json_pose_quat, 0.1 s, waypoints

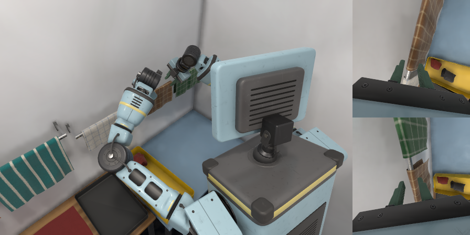R 685 -13 453, 50 23 -84, -80 -24 -55, 33. L 629 173 456, 57 -2 -82, -80 -22 -55, 34. Base. Camera -122 456 1099, 60 -39 -70, -52 -85 2
{"right": {"position": [0.685, -0.013, 0.453], "rotation": [0.249, -0.774, 0.564, -0.142], "gripper": 0.033}, "left": {"position": [0.629, 0.173, 0.456], "rotation": [0.179, -0.745, 0.597, -0.238], "gripper": 0.034}, "base": [0.000, 0.000, 0.000]}

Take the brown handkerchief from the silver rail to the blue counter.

{"right": {"rotation": [0.238, -0.778, 0.566, -0.135]}, "left": {"position": [0.631, 0.173, 0.456], "rotation": [0.176, -0.746, 0.597, -0.237]}}
